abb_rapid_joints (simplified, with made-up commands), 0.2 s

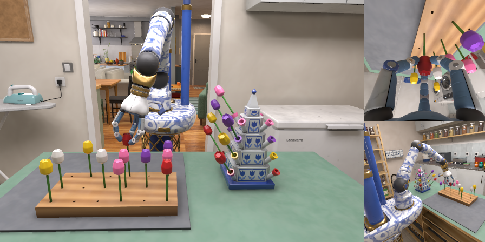R joints -14 34 -19 95 -8 45 14, 582 -67 180, 13 -28 -95, 97 -15 17, 26, tips 0 -21 146, 19 10 147, -19 11 147. Torso joints 585. Base. Camera 1293 88 452, -96 3 -28, 3 100 1
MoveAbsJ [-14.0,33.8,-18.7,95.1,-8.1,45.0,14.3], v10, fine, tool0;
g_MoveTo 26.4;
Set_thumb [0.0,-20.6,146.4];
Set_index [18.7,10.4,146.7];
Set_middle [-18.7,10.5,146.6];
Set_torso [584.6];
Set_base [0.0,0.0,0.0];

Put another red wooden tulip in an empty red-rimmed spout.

MoveAbsJ [-14.8,30.7,-19.1,94.0,-9.0,49.2,13.8], v200, fine, tool0;
g_MoveTo 11.8;
Set_thumb [0.0,-12.7,143.6];
Set_index [7.2,4.0,141.3];
Set_middle [-7.2,4.1,141.3];
Set_base [-0.1,0.0,0.0];
